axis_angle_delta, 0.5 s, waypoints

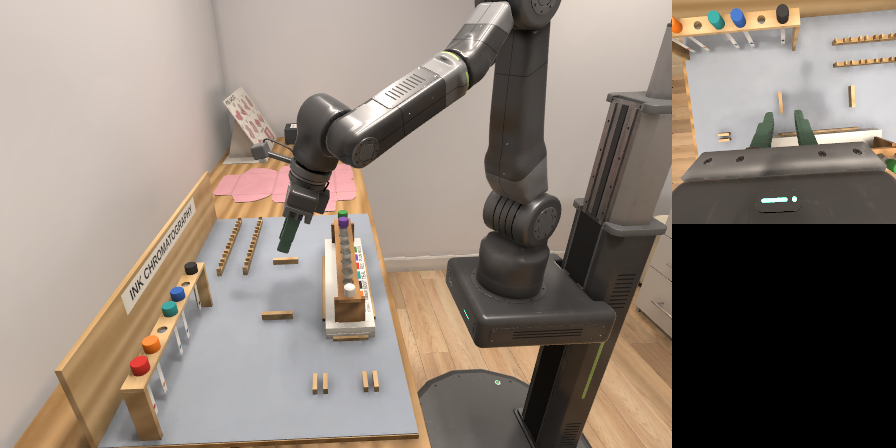R 558 144 184, 37 -3 -93, -1 -100 3, 29. Base. Camera 479 782 539, -2 -89 -46, -100 3 -3

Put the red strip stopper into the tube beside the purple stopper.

position: 11.2 15.7 -0.1; rotation: 0.98 -0.17 0.06 1.0
base: 0.0 0.0 0.0
